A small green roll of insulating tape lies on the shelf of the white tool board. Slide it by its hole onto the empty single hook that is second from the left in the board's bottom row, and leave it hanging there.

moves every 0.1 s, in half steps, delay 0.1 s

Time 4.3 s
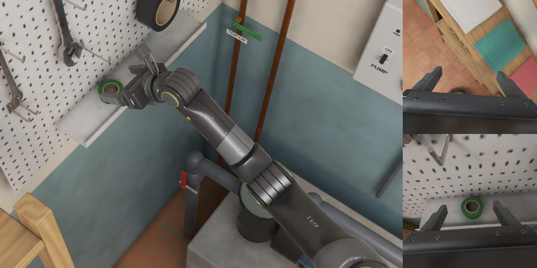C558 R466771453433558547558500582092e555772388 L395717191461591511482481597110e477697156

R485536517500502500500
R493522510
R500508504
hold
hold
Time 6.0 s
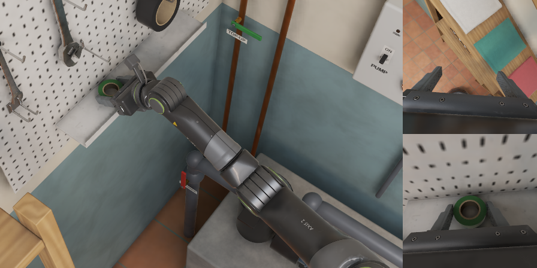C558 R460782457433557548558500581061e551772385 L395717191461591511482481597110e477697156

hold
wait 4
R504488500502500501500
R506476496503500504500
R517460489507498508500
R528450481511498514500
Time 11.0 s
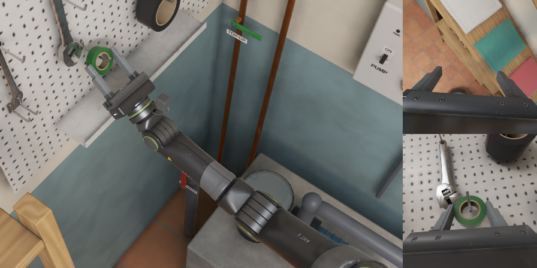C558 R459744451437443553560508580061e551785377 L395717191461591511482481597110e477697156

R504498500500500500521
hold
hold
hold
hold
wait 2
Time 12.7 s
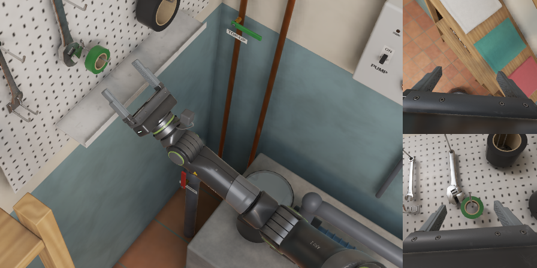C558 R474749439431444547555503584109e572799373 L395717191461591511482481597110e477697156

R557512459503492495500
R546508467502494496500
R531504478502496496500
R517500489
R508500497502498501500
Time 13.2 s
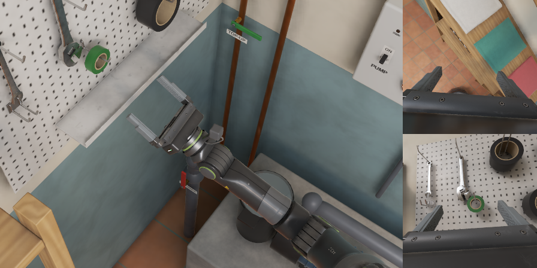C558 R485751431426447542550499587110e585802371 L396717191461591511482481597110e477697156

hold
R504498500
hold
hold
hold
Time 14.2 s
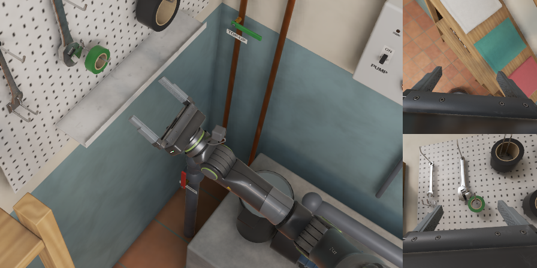C558 R485752430426446541549499587110e586802371 L395717191461591511482481597110e477697156

done
